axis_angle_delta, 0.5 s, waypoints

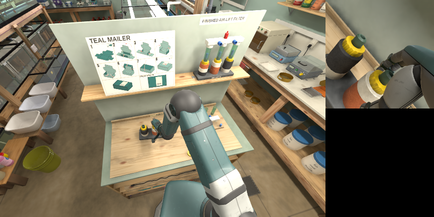R 493 360 993, 20 14 -97, 75 62 24, 63, tips 16 9 124, 21 86 125, 4 87 126. Base. Head 14 49. Camera 16 192 1808, 63 15 -76, 23 -97 0

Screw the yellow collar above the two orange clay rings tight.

position: 0.6 0.3 0.6; rotation: -0.74 -0.15 0.66 16.9; gripper: 1.6; thumb: 0.2 3.5 -0.7; index: -0.1 -2.4 -0.3; middle: 0.1 -1.4 -0.3
